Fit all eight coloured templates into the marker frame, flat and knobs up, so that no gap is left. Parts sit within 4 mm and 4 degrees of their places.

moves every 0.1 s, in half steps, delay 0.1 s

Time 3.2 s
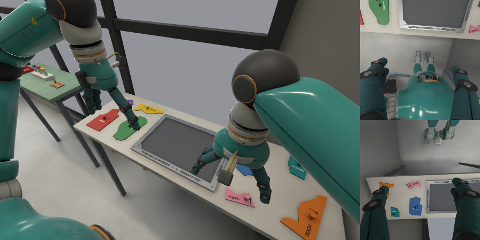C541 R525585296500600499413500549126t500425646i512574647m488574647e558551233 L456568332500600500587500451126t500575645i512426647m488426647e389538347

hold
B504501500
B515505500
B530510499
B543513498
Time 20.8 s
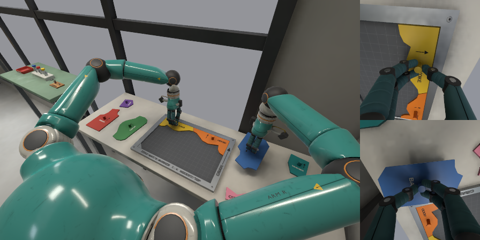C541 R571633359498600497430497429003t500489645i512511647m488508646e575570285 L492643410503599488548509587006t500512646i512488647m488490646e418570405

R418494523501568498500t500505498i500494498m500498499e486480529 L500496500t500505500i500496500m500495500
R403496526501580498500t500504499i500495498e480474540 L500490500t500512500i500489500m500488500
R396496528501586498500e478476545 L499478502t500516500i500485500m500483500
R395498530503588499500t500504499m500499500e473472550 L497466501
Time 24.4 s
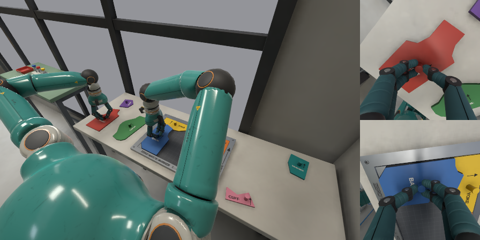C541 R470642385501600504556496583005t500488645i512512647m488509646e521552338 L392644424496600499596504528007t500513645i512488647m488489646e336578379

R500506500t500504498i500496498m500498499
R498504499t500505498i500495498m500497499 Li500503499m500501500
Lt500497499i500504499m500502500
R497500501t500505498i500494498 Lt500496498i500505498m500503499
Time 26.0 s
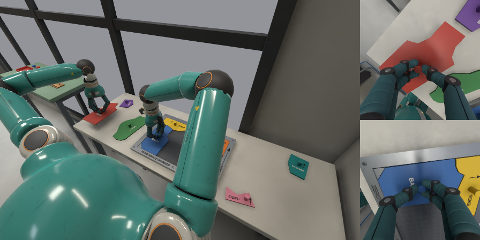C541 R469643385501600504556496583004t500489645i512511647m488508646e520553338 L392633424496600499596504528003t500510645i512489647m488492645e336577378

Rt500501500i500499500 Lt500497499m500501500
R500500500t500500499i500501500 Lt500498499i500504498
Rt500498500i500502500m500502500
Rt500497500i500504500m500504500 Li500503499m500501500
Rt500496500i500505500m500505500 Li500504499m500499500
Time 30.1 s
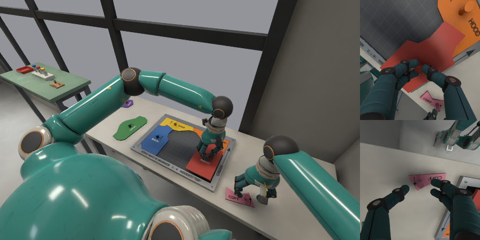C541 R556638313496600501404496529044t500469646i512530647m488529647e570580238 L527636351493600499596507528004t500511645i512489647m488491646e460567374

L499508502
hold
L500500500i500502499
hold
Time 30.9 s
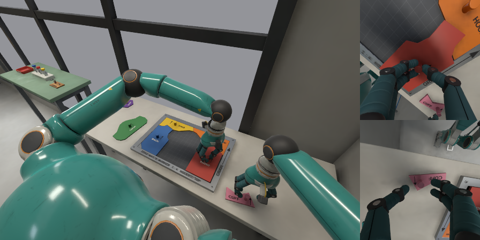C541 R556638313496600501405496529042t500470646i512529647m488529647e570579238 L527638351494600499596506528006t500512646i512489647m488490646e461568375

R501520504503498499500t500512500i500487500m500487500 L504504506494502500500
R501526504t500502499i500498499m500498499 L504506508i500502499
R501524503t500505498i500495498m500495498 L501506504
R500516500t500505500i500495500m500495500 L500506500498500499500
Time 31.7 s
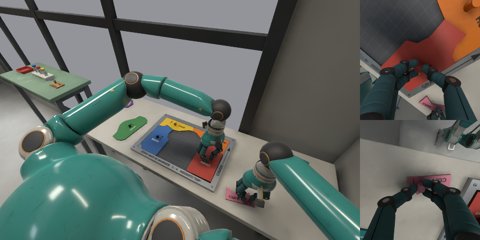C541 R556644314496600501404496529008t500486646i512512647m488511647e570579239 L527641353494600495596507527005t500512646i512489647m488490646e461571376

Rt500506498
Rt500504499 L501500498
Rt500504498i500495498 L501502498
L501502498
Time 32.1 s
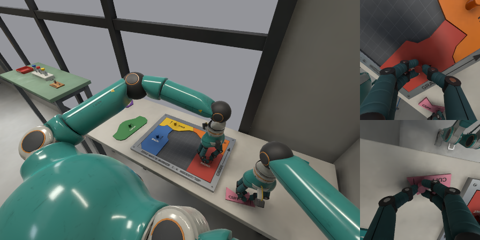C541 R556644314496600502404496529004t500489645i512511646m488509646e570579239 L527642352494600495596507527005t500512646i512489647m488491646e461571376

R500492500 L501502498
R500482500t500504499i500496499
R500466500 Lt500498499
R500454500i500495499m500497499
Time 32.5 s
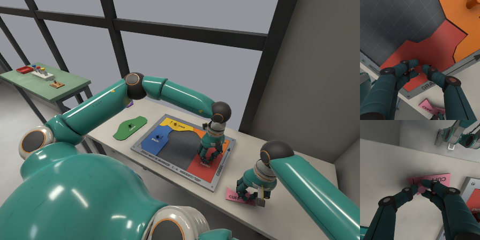C541 R556642314497600502404496529004t500489645i512511646m488509646e570579239 L527642352494600495596507527005t500512646i512489647m488491646e461571376

R500456500i500495498 Lm500502499
R500466500 Lt500497499
R500482500t500503499m500498500 Li500503499m500503499
Ri500497499 Lt500496499
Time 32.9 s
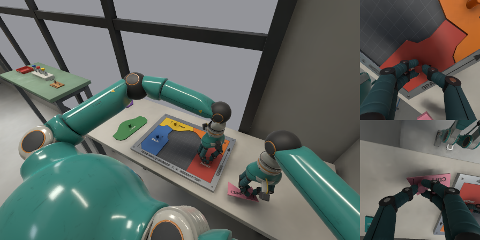C541 R556633314497600502404496529004t500489645i512511646m488509646e570579239 L527642352494600495596507527005t500512645i512489647m488491646e461571376

hold
Rt500502499i500498499m500499499 Lt500497499
Lt500498499i500502499m500501499
Rt500501499i500498499 Lt500499500i500501500m500501500
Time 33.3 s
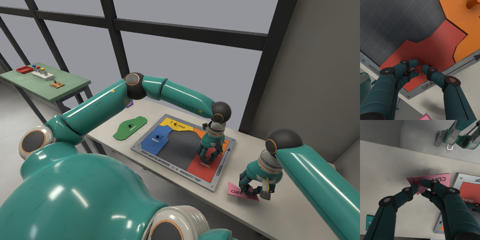C541 R556633314497600502404496529004t500489645i512511647m488509646e570579239 L527642352494600495596507527004t500511646i512489647m488491646e461571376

Rt500502499i500497499 Lt500501500i500499500m500499500
Rt500503499i500496499 Lt500502500i500498500m500498500
Rt500505498i500495498m500497499 Lt500504500i500496500m500496500
Lt500505500i500495500m500495500
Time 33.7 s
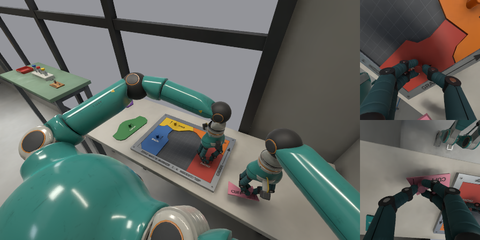C541 R556633314497600501404496529005t500488645i512511647m488509646e570579239 L527642352494600495596507527007t500512646i512488647m488490646e461571376

Lt500512500i500487500m500487501
Lt500516500i500484500m500483501
Rm500497499 Li500488500
hold
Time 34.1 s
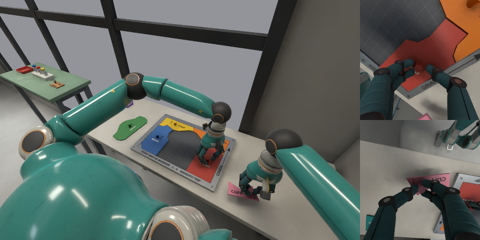C541 R556633314497600501404496529004t500489645i512511646m488509646e570579239 L528642352494600495596507527029t500524646i512476647m488479647e461571376

Ri500495498 Lm500496500
hold
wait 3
L500496500
L500490500
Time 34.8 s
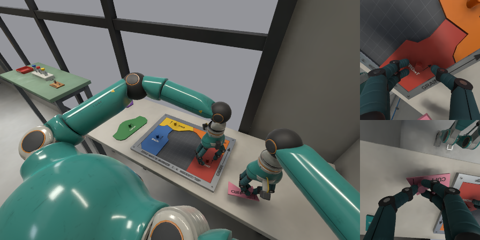C541 R556633314497600501404496529004t500489645i512511646m488508646e570579239 L528642352494600495596507527044t500531646i512470647m488470647e461571376

L500478500
R497500501 L499468502
R489498507500502500500 L489466507500498500500
R476498515500504500500 L474474514
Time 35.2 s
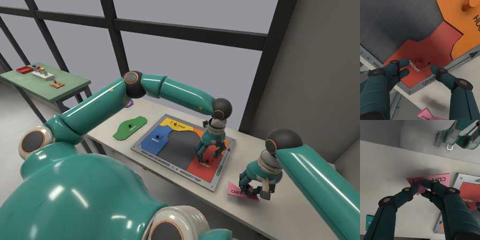C541 R556633314497600502404496529004t500489645i512511646m488508646e570579239 L527638352494600495596507527044t500531646i512470647m488470647e460569376

R454496531500506500500 L452486528500494500500
R432494547499508502500 L430494544502490501500
R408496560499510502500 L407498557502488501500
R392496569501512503500 L392500565500486500500e397470567
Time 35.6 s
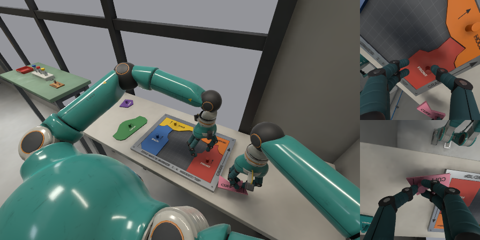C541 R546632320496600501406496533004t500489645i512511646m488508646e573573248 L517634358494600496595507531044t500531646i512470647m488470647e451564384

R387498574501514503500e493436633 L384500569500484500500e387472559
R387498574501514503500e476436640 L383498570502484501500
R387498574501514504500e464446640 L383500570502486501500
R387498574501514504500e450454637 L385500571502486501500
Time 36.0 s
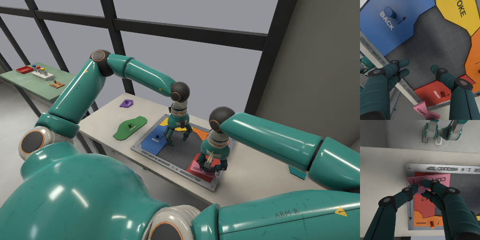C541 R522632335496600501409496542004t500489645i512511646m488508646e571560277 L492634373496600496591506542044t500531646i512470647m488470647e426559397

R390500571501514503500e438462627 L383500570500484500500
R400500565501512503500e436472607 L383500570500484500500
R421504552503510503500e446484579 L384498569502486501500
R444510536503508503500 L386500569501486503500
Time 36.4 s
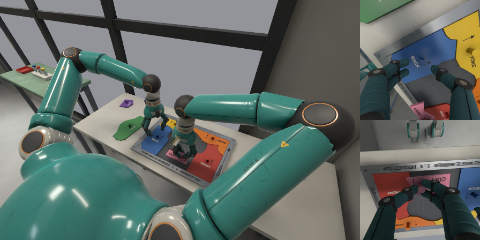C541 R498632350495600501414495551004t500489645i512511646m488508646e558551305 L467634388497600496585504552044t500531646i512470647m488470647e397559403

R470518520 L389502566501486503500
R488526511 L394508564502486501500
R497526503 L415512552502488501500
R500520500 L436514540502492501500
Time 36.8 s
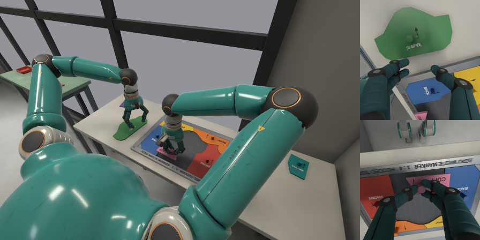C541 R490636355494600503416493554004t500489645i512511646m488508646e552552315 L442635403498600497579504561044t500531646i512470647m488470647e370564400

L463510523502494501500
L484506511
R502500501 L494504504
hold
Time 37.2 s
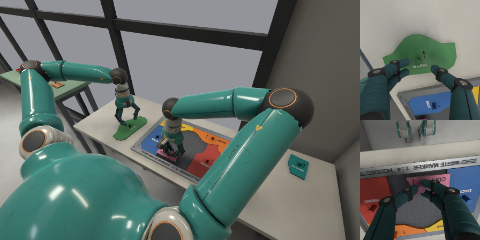C541 R490638355493600503416493554004t500489645i512511646m488508646e552553316 L432637409498600498576503565044t500531646i512470647m488470647e361568397

R500500500
hold
Lt500495500i500505500m500505500
R501502498497500501500 L499506497t500487500i500513500m500512500
R501504498497498503500 L499512497m500512500e501494498
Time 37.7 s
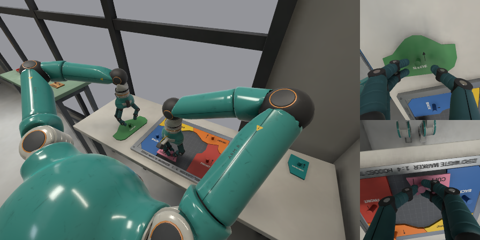C541 R490638355493600503416493554004t500489645i512511646m488508646e552553316 L432637409497600498576503565042t500530646i512471647m488471647e361568397

R503508499498498506500 L499522497t500487500i500513500m500513500
R503510497498498506500 L499528497498502499500t500498499i500502499m500502499
R501512496 L497526497t500494498i500505498m500504498
R498510499 L498516499500500500500t500497500i500502500m500503500
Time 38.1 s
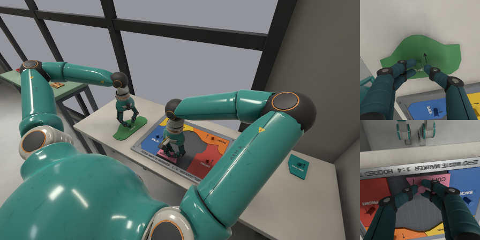C541 R490640355490600501416491553004t500489645i512511646m488508646e554555315 L432642408497600497576504565015t500516646i512485647m488484647e362568398

R498508499 L500508500t500496500i500503500m500504500
R500508500 Lt500495498i500505499m500505499
R500508500 Lt500500501i500501500m500501500
R500506500 Lt500498500i500501500m500501500
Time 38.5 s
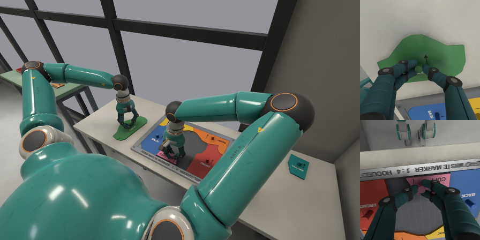C541 R490642355490599500416491553004t500489645i512511646m488508646e554556316 L432644408497600497576504565008t500513645i512487646m488487646e362569398

R498502499 Lt500496499i500503499m500502500
R494502498 Lt500497499i500502500m500501500
R494502500 Lt500497499i500503499m500502500
R496502501e493492502
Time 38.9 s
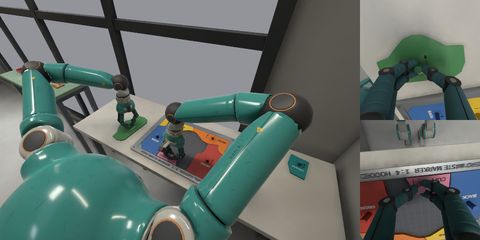C541 R489643354490599500416491553004t500489645i512511646m488508646e554556317 L432644408497600497576504565006t500511645i512488646m488489646e362569398

Re493494502 L500492500
L500480500t500497499i500504499
L500464500t500496499m500502499
L500454500t500495498i500505498
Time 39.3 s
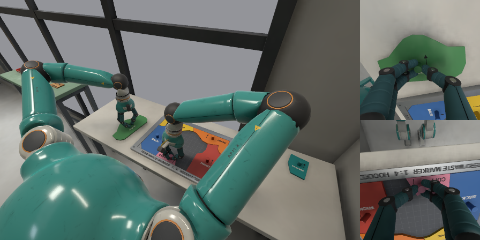C541 R489643355490600500416491553004t500489645i512511646m488508646e553555317 L432642408498600497576504565005t500511645i512488646m488490646e362568398

L500456500m500503499
L500466500t500495498i500506498m500503499
L500482500t500494498i500506498m500504499
Rt500503500
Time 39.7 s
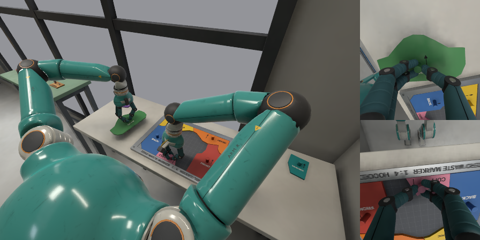C541 R489643355490599500416491553004t500489645i512511646m488508646e553555317 L432633408498600497576504565004t500510645i512488646m488490646e360566396

hold
Rt500503499 Lt500495498m500502499
Rt500502499i500497499m500498499 L502500501t500496499i500504499m500501500
Rt500501500i500499500m500499500 L507498498500504500500t500497499m500499500
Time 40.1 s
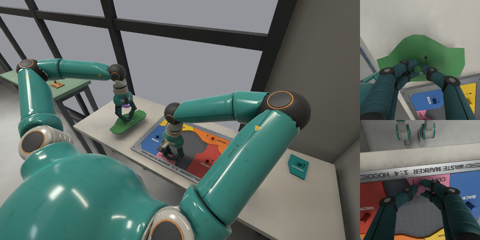C541 R489643355490599500416491553004t500489645i512511646m488508646e553555317 L432633408497600497576504565003t500510645i512488646m488491646e360566396

Rt500499500i500501500m500501500 L515496494500508500500t500498499
Rt500498500i500502500m500502500 L529494489500516500500t500499499i500503499
Rt500497500i500503500m500504500 L543494485500524500500
R500496500t500496500i500505500m500505500 L555496481500530500500m500499500e554482516
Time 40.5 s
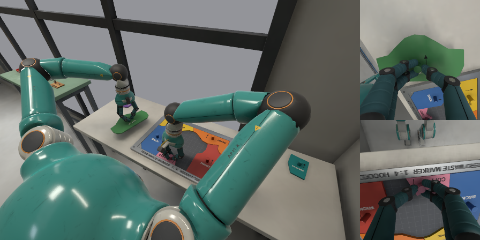C541 R489643355490599500416491553006t500487646i512512647m488509646e553555317 L435632407497600498580504559004t500510645i512488647m488490646e364565398

R500490500t500488500i500512500m500515500 L565496477501534498500t500498499i500504499m500500501e564480515
R500476500t500484500i500516500m500518501 L570496475501538498500t500497499i500505498m500501500
R503464499 L568498474500538500500t500496498m500502499
R513464498500506500500 L568500474500538500500t500496499
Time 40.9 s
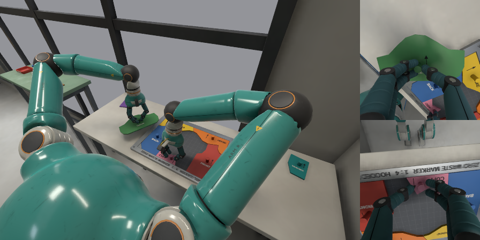C541 R489641355490599500416491553029t500476646i512522647m488522646e553554316 L449631402497600499593503537005t500511645i512489647m488490646e377562401

R528472497498514499500 L570500475500538500500t500497499i500503499
R556486496496528499500 L570500475500538500500i500504499m500501500
R582496494497540497500e536502444 L570500475501538498500e571494501
R608500492497552497500e541506427 L570500475503538499500i500504499e573494497
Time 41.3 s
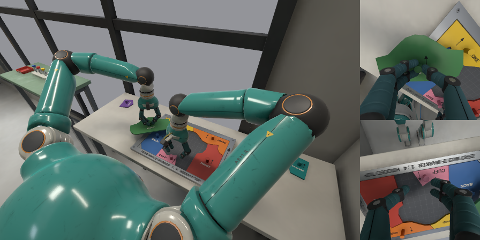C541 R496635354490600500422492563043t500469646i512530647m488529647e557553309 L464631397496600500600504508004t500511645i512489647m488490646e394561404

R625500492495560496500e545514418 L570498475502538501500i500503499e573500497
R632500490495564496500e540520419 L568500474500538500500t500498500m500500499e571506495
R636500491495566496500e534520423 L570500475500538500500t500499500i500502499m500499500e571506490
R634500490495566496500e527522433 L570500475500538500500e572506488
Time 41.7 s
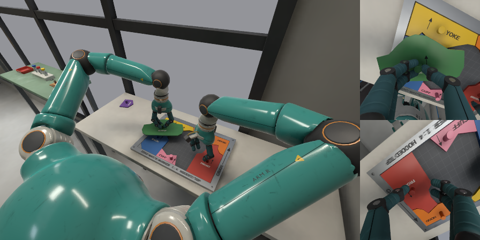C541 R522635353493600501456496590043t500469646i512530647m488530647e567556292 L480631392496600501598504479004t500511645i512489647m488490646e410561403

R634500490497564495500e520522441 L567500476500538500500e570508486
R635502488497566495500e515520450 L567500476500538500500i500502499e568510481
R635500488497566495500e511518461 L567498476500538500500t500499499
R634500490497566495500e509516473 L558500477500534500500
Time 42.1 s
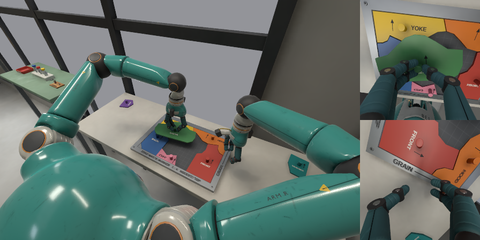C541 R552635351495600501505499600044t500469646i512530647m488530647e572561279 L495632386495600502587505452005t500511646i512488647m488489646e425563400

R633500492497566495500e507514485 L548504482500526500500
R633500492499564496500e506512496 L534512488500518500500t500498499
R634500490499564496500e504510506 L519518494500510500500t500496499i500503499m500502500
R634502490499564496500e502508518 L508524496500504500500i500504499
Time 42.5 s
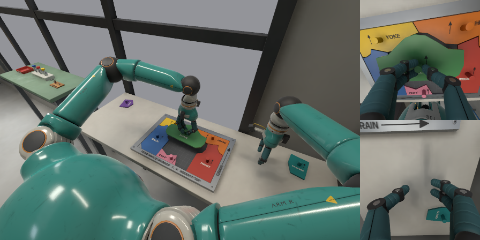C541 R582635349498600501553500585044t500469646i512530647m488530647e573564275 L506633382495600503575506434006t500511645i512489647m488489646e436565396

R629504493502562494500e505516529 L501526498
R614508494502556494500e508526532 L499518502
R592512495501546496500e507526536 L499510502t500498499i500503499
R566512499501532496500e501514530 Lm500500499
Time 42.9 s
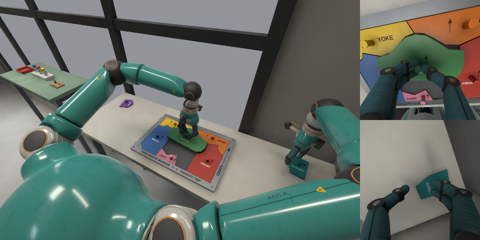C541 R610636347501600501586499551044t500469646i512530647m488530647e575568280 L507638382495600503574506433004t500511646i512489647m488490647e438568396

R540510501501520496500 Li500502499
R518506502 Lt500499499
hold
hold
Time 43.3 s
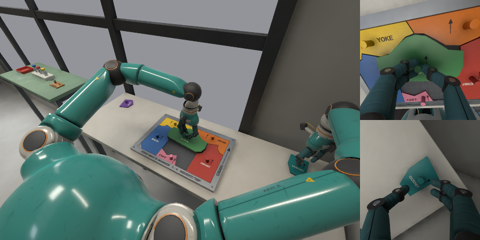C541 R620638346503600501593497535044t500469646i512530647m488530647e575571285 L507638382495600503574506433005t500511646i512489647m488489646e438568396

Lt500497499i500503499m500501500
Rt500504500i500495500m500495500 Lt500495498i500505498m500503499
R497504501t500512500i500488500m500487500 L500500500501498498500t500494498
R496512505500502500500t500512500i500488500 L499502502501494498500t500495499
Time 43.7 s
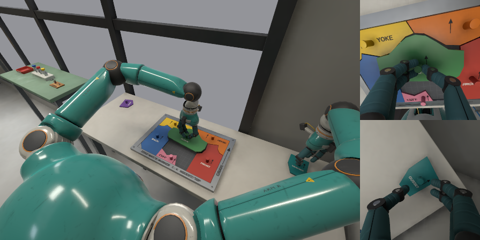C541 R620638347503600501593497536042t500470646i512529647m488529647e575571285 L507638382495600503574506433005t500511645i512489647m488490646e438568396

R496522507t500512500i500487500m500487500 L499504502501494498500t500496499m500502500
R496528507t500502499i500498499m500498499 L501506503501494496500t500497499i500504498
R499524504t500505498i500496498m500495498 L501506503t500498499i500503499m500501500
R499514502t500505500i500495500m500495500 L500506500
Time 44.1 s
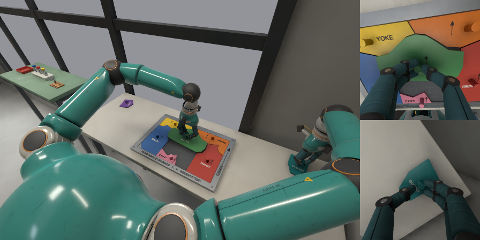C541 R619642348503600501594497535016t500483645i512516647m488515647e575572286 L507639382497600504577505436004t500510646i512489647m488490646e437568397

R500508500t500503501i500497501m500496501 L500508500t500499499i500502499m500499500
Rt500503501i500497501m500497501 L500508500
Ri500499499m500498499 L500506500
Rt500505498i500495498m500495498 L501504498t500499500
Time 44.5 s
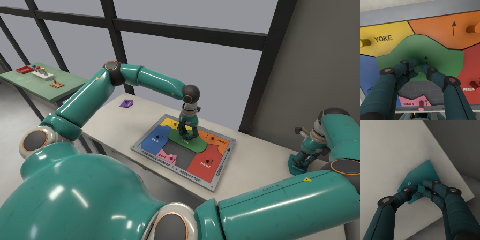C541 R619644348503600501594497535009t500487646i512513647m488512647e575573286 L507641383498600504577504437005t500511645i512489647m488489646e437569397

Rt500502499i500498499m500498499 L500502500t500498499i500503499m500501500
Rt500504498i500497499m500497499 L501502503t500497499m500502499
Rt500507497i500495498m500495498
R500498500t500508497i500494498m500494498 L501504503
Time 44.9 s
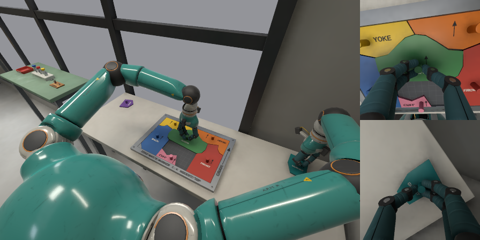C541 R619644348503600501594497535005t500488645i512512646m488510646e575573286 L507641383498600504577504437005t500511645i512489646m488489646e437569397

R500490500 Lm500501500
R499480502i500494498
R500466500m500496499 L500502500t500497499
R500456500t500505498 Lm500502500
